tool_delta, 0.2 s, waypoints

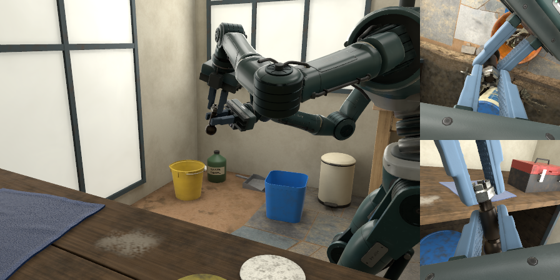R 5 218 989, -85 1 -52, -49 -38 79, 20. L 15 180 977, -17 92 34, 85 31 -42, 21. Camera 382, 0 28 96, 100 1 0

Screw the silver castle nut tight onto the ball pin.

R501500500500501499480 L499500500499500605479
